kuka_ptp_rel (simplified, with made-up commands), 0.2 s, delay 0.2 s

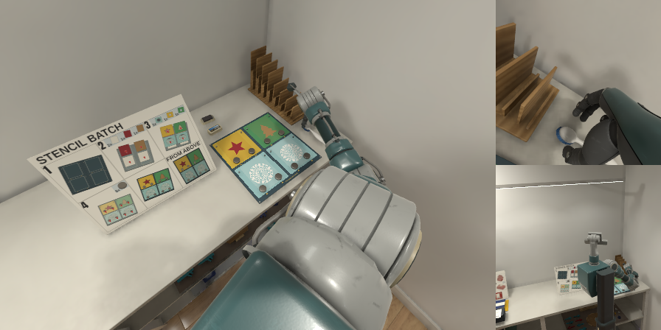R joints -11 43 36 79 8 -76 72, 308 -705 45, 11 -3 -99, -19 -98 0, 47, tips 15 16 124, 24 78 126, 6 78 125, -10 40 66, -22 40 59. Torso joints 765. Base. Head -49 57. Camera 97 -59 673, 36 -41 -84, -76 -66 0

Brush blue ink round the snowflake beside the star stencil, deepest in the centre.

PTP_REL {A1 0.27, A2 -0.25, A3 -0.33, A4 -0.97, A5 -0.31, A6 0.97, A7 0.13}
